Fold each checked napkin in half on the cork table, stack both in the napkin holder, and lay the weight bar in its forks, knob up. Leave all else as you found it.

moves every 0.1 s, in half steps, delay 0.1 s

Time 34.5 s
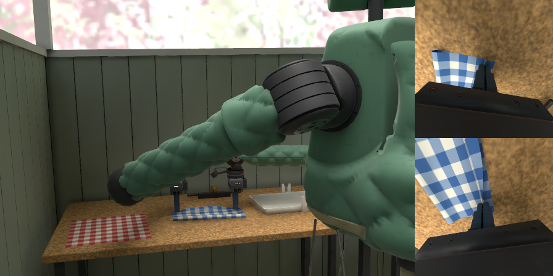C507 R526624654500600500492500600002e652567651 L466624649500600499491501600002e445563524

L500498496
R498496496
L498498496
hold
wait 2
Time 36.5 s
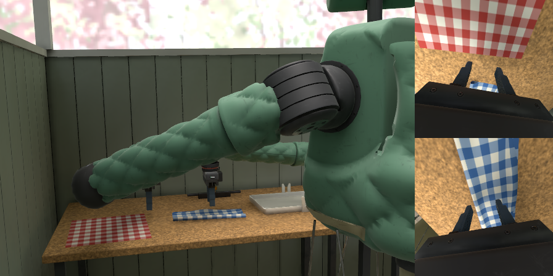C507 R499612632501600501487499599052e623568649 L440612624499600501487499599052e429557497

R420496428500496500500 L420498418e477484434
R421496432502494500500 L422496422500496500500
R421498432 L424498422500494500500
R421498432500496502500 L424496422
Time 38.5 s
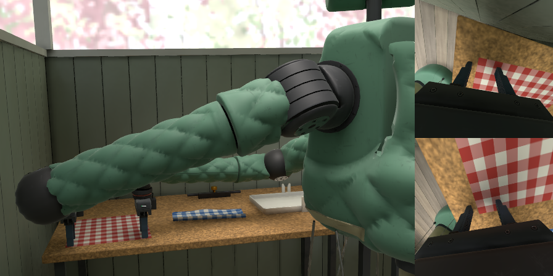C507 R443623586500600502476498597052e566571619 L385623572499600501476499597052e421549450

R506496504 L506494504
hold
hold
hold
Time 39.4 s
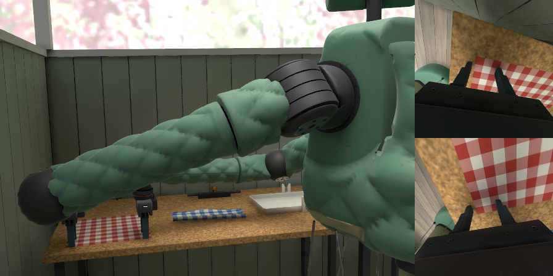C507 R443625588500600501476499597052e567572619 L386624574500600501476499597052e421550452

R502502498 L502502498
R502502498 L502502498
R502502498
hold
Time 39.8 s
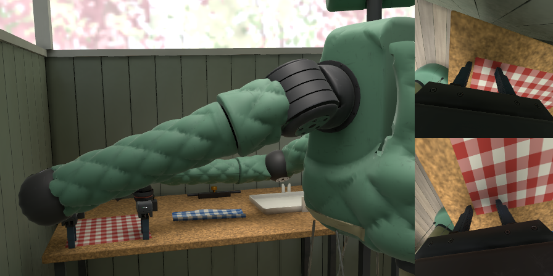C507 R443625588500600501476499597052e567572619 L385625574500600502476498597052e421550452

hold
R502502498500500500460 L502502500500500500460
R502502498500500500460 L502502500500500500460
R502504498500500500460 L502502498500500500460
R502502500500500500490
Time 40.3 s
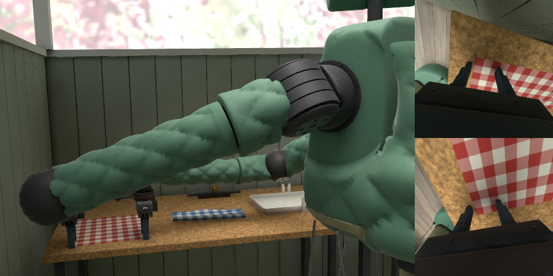C507 R443625588500600502476498597043e566572619 L385625574500600502475498597052e421551452

R504502496498500500490 L504502496498500500490
R504502496498500500491 L504502496498500500493
R504502502500500500467 L502502500498500500490
L502502498498500500490
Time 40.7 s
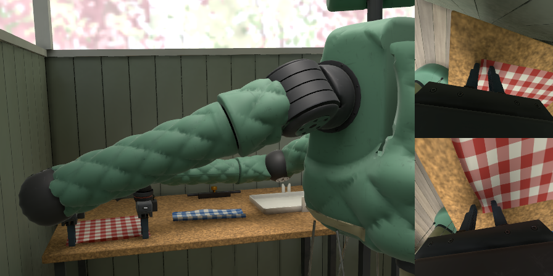C507 R443625588499600502476498597026e566572619 L385625574500600502475498597020e421551452

L504502498500500500490
L504502496500500500495
L504502496498500500495
hold
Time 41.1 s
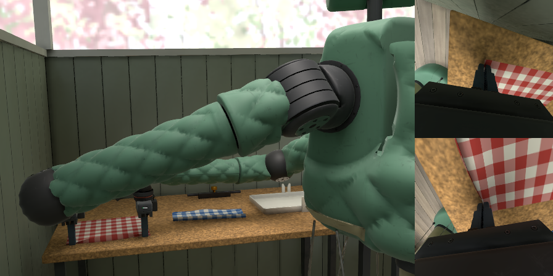C507 R443625588499600502476498597002e567572619 L385625574500600502475498597004e421550452

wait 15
R504504498
hold
R504502498
hold
hold
hold
R504504498
hold
R504502498
hold
hold
hold
R504504498
hold
R504502498
hold
hold
R504504498
hold
R504502498
hold
hold
hold
R504504498
hold
hold
R502486506498500500500 L500484504
R500466514 L498464514
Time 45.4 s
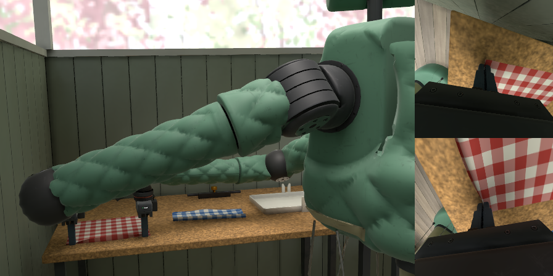C507 R443625588500600502476498597002e567572619 L385625574500600502475498597002e421550452

R495442526498500500500 L495440528
R493430536498500500500 L495428536498502500500
R489426548498500500500 L491426548
R487430558 L487430558498500500500
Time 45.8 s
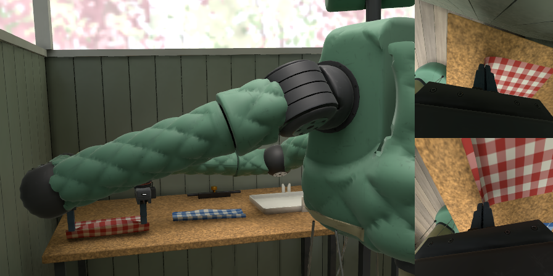C507 R442616593500600501476499597002e566567622 L384615579500600501476499597002e420548457

R483444570 L483444570
R480458582 L480456580
R480480586500500500500 L480480586
R480502588e472468493 L480502588e519498622
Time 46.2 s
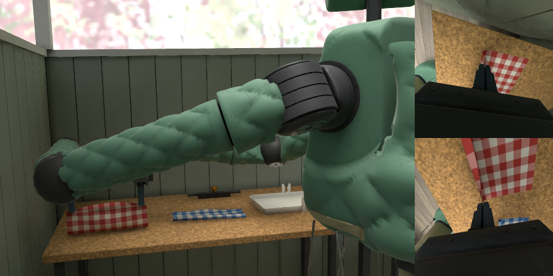C507 R438604608500600500476500597002e564559625 L380604594501600500476500597002e420545473

R480524582 L482524582
R484538576 L482536576
R487546566 L487546566
R489548558 L489550558
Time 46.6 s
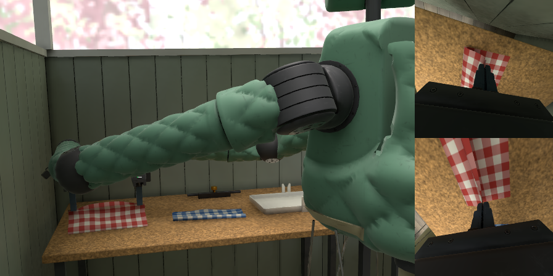C507 R433610628500600499476501597002e561555625 L375609614501600500476500597002e424545494

R491548546 L489550546
R493546536 L493546536
R497538526 L495538524
R500528516 L500528514
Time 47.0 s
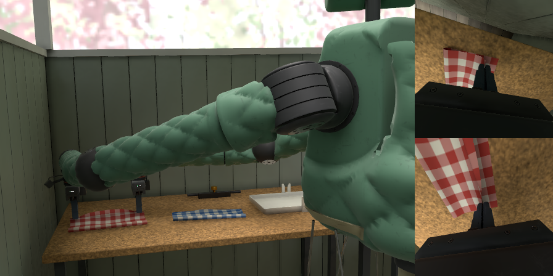C507 R430619637500600499476501597002e557555621 L373619623501600500476500597002e431548509

R502514506 L502514506
hold
hold
hold
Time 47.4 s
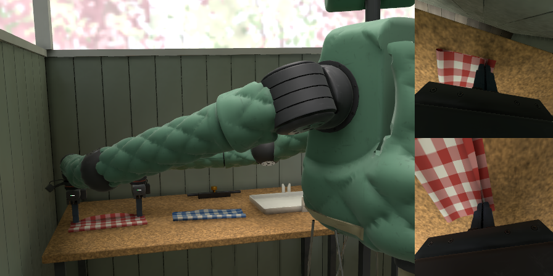C507 R430624639500600500476500597002e556556619 L372623625500600500476500597002e433549513

R502496500
hold
R502496498500500500540 L502496500500500500540
R504494498500500500540 L504494500500500500540
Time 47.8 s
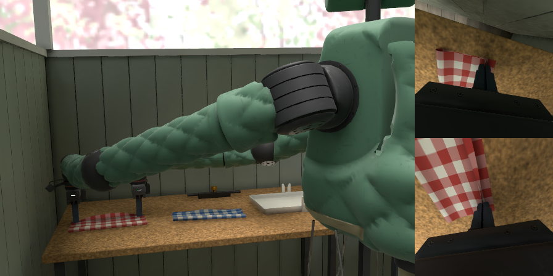C507 R430624640500600500476500597002e556556619 L372624625500600500476500597002e433549513

R504488498500500500540 L504486498500500500540
R504474500500500500539 L504474498500500500521
R504458492 L504458492
R506444478e488478498 L508444478
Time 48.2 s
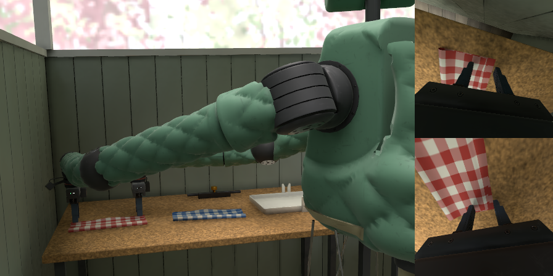C507 R430622640500600500476500597042e556555620 L372622625500600500476500597046e433548513

R511444458 L513444458
R519458436 L519460436e477496444
R524486424 L522486424
R519514430 L520514428
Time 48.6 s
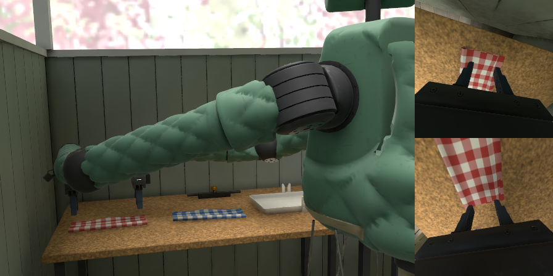C507 R433611629500600500476500597046e560554624 L375611614500600500476500597046e426546500

R515536448 L517536446
R511548468 L511546470
R508544486 L506544486
R506536494 L506536494
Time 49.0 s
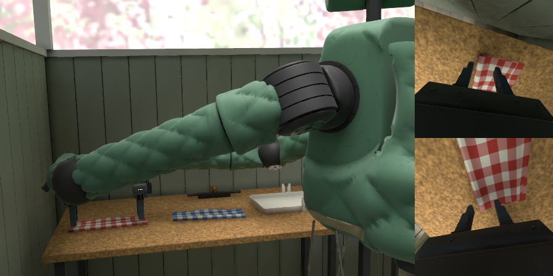C507 R435619619500600500476500597046e562561622 L377619605500600500476500597046e424550487

R504524498 L504524496
L502508498
L502498498
hold
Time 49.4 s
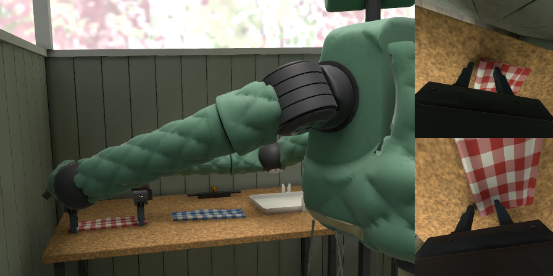C507 R435624619500600500476500597046e563564621 L377624604500600500476500597046e425553487

hold
R502498500500500500460 L504496500500500502460
R502498498500500500460 L504496500500500502460
R504496498500500500460 L502496498500500500460
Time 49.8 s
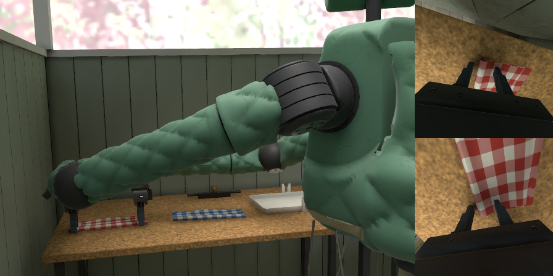C507 R435624619500600500476500597046e562564621 L377624604500600500476500597044e425553487

R504496498500500502460 L502496498500500500466
hold
R502496500
hold
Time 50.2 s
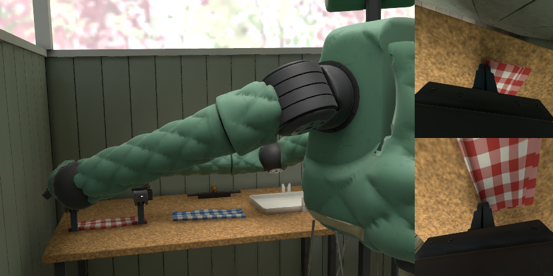C507 R435624619500600500476500597002e563564621 L377625604500600500476500597002e425553487

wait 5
L502494498
hold
L502496498
hold
hold
R502476504 L502474504
R500452508e478472498 L500450510
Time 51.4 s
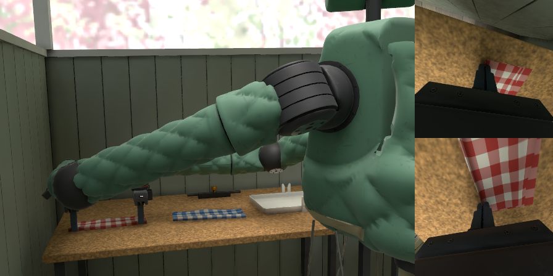C507 R435624619500600500476500597002e563564621 L377625604500600500476500597002e425553486

R500428514500502500500e476460503 L498426518
R500414520e474454505 L498412522
R497406526 L495404528
R495402530 L493402534
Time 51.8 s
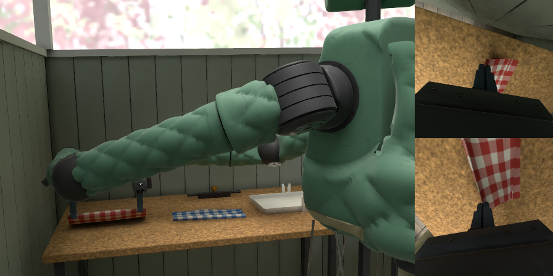C507 R434611622500600500476500597002e562557625 L376611608500600500476500597002e424547489

R499400538 L499400540e507456568
R511402546 L513402546e509456570
R545422549 L545420549e511470562
R579446546 L579446550500502500500
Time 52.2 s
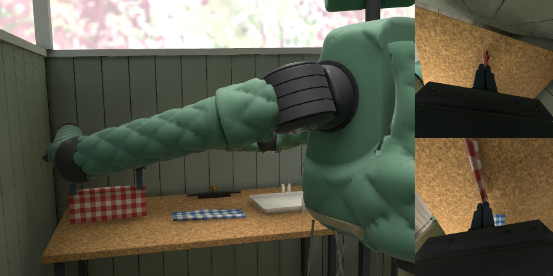C507 R434591630500600500476500597002e562547629 L376591616500600500476500597002e423538497

R599470544500502498500 L599470544
R607486540 L607484540
R609498534e583520544 L607496536
R607500532e585518540 L607498534
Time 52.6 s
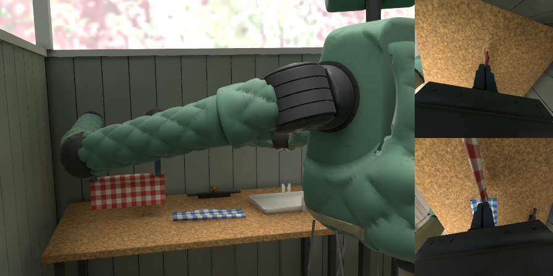C507 R453584640500600500477500597002e579548641 L395584626499600500477500597002e425538502

R609500532e589518536 L609498534
R609500532498502500500e587518532 L607496534
R611500534 L609498536500502498500
R609498534 L609498536
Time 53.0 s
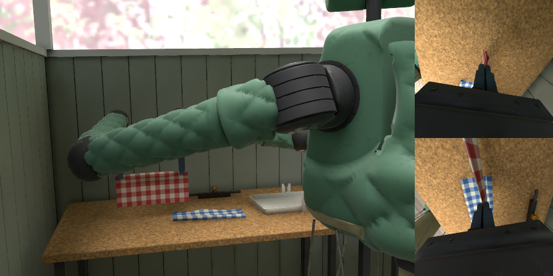C507 R476584647500600500478500597002e601552650 L418584633500600500477500597002e428541507

R609498534e593488530 L609496536
R609500534e597468534 L607496534
R609496534e597476526 L609496534500502500500
R609500532e594496514 L607498534
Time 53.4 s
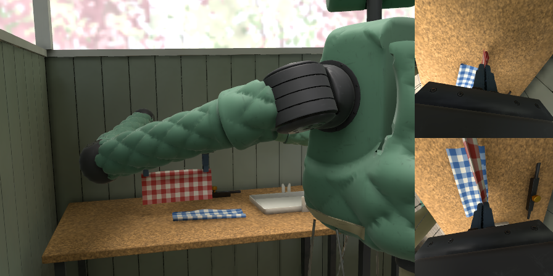C507 R499584654500600500478500598002e624549657 L441584641500600500478500597002e432545515

R609498534 L609496536
R609498534500502498500 L607498534e539508563
R605498534 L605498534
R605496534 L605496534
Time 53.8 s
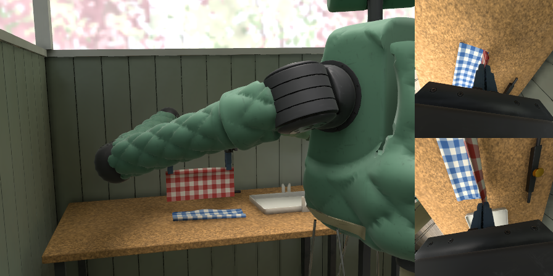C507 R519584660500600500478500598002e647548660 L461584648500600500478500598002e439547525

R607496532 L607496534
R605496530 L605496532
R605496530e592482488 L605498532500502500500
R605498532500502500500e588476486 L603498532
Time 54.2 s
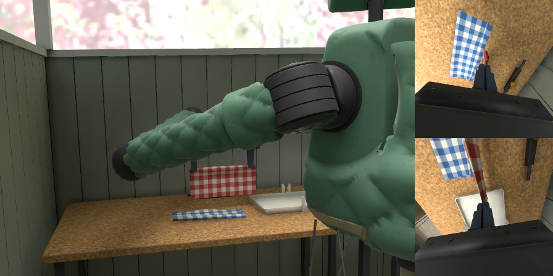C507 R546584669500600500479500598002e670545658 L487584656500600500478500598002e448549537

R603496532 L603498532
R605496532 L605496532
R603496530 L603496532
R605498532 L605496532502502500500
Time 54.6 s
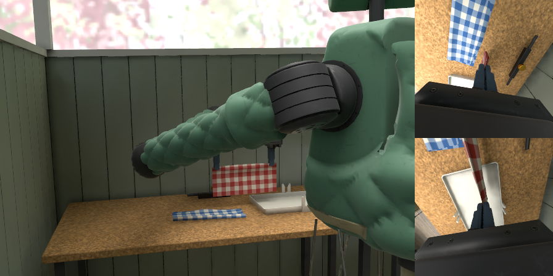C507 R566584675500600500480500598002e693539654 L507584663500600499479501598002e459550550

R605496532 L605498532e573496564
R607496532 L607496534e577492564
R605496532500502500500 L605496534
R605496532 L605496532
